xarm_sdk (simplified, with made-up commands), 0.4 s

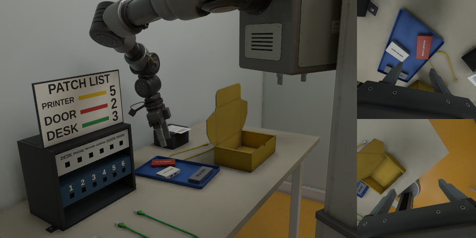R 458 -305 290, 0 0 -100, 0 -100 0, 110. L 537 214 114, -10 -22 -97, 83 -56 4, 69. Base. Camera -513 625 501, 88 -39 -27, -42 -91 -4
right.set_servo_cartesian([457.9, -305.2, 289.7, 180.0, 0.0, 0.0])
right.set_gripper_position(850)
left.set_servo_cartesian([536.5, 214.5, 114.2, 177.9, 13.7, 55.8])
left.set_gripper_position(529)
base.move(0.0, 0.0, 0.0)

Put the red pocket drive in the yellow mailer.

right.set_servo_cartesian([458.0, -305.2, 290.3, 180.0, 0.0, 0.0])
left.set_servo_cartesian([554.8, 220.9, 78.3, 179.7, 5.4, 62.1])
base.move(-0.1, 0.0, 0.0)
